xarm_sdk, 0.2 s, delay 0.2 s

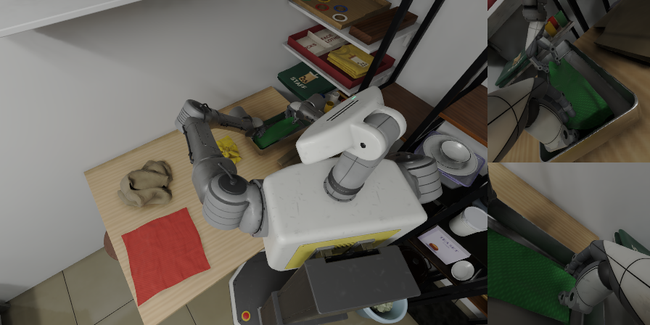R 787 -195 30, 0 0 -100, 93 37 0, 20, tips 16 33 134, 25 69 135, 6 70 135, -11 70 131. L 698 24 30, 4 3 -100, -42 91 0, 21, tips 16 -32 134, 25 -70 136, 6 -69 135, -12 -70 132. Base. Camera -163 246 1087, 55 -10 -83, -16 -99 2
right.set_servo_cartesian([786.9, -195.0, 30.0, -179.8, 0.0, 112.0])
right.set_gripper_position(167)
right.move_thumb(15.7, 32.8, 134.0)
right.move_index(24.9, 69.0, 135.1)
right.move_middle(6.5, 69.7, 135.2)
right.move_ring(-11.2, 69.8, 131.1)
left.set_servo_cartesian([698.2, 23.7, 30.2, 179.7, 2.9, -155.4])
left.set_gripper_position(176)
left.move_thumb(15.5, -32.1, 134.0)
left.move_index(24.9, -70.1, 135.6)
left.move_middle(6.5, -69.4, 135.2)
left.move_ring(-11.5, -69.8, 131.6)
base.move(0.0, 0.0, 0.0)

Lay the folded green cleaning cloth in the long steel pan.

right.set_servo_cartesian([799.2, -190.3, 55.8, -179.8, 0.1, 112.0])
right.set_gripper_position(175)
right.move_thumb(15.7, 31.6, 134.2)
right.move_index(24.9, 69.4, 134.9)
right.move_middle(6.5, 69.6, 135.2)
right.move_ring(-11.2, 70.2, 131.1)
left.set_servo_cartesian([704.5, 27.4, 59.0, 179.7, 3.0, -155.4])
left.set_gripper_position(178)
left.move_thumb(15.4, -32.2, 134.0)
left.move_index(24.9, -69.9, 135.5)
left.move_middle(6.5, -69.3, 135.2)
left.move_ring(-11.5, -69.6, 131.6)
base.move(0.1, -0.1, 0.0)
